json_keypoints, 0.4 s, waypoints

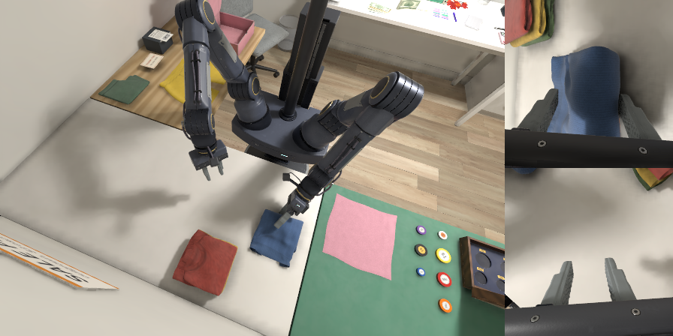R 466 -132 149, 15 19 -97, 79 -61 0, 38. L 489 137 43, 67 -32 -67, -71 -2 -70, 72. Base. Camera 770 96 864, -47 -14 -87, -39 92 6
{"right": {"points": [447.9, -155.0, 265.3, 443.1, -114.0, 149.0, 488.9, -149.6, 149.0]}, "left": {"points": [408.8, 175.2, 123.0, 456.5, 135.6, 10.3, 522.1, 137.6, 75.2]}, "base": [0.0, 0.0, 0.000]}

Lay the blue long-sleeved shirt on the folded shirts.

{"right": {"points": [448.5, -154.9, 265.1, 443.7, -113.9, 148.7, 489.5, -149.5, 148.7]}, "left": {"points": [421.2, 174.7, 122.1, 469.2, 135.0, 9.6, 534.7, 137.2, 74.8]}, "base": [0.2, 0.0, 0.000]}
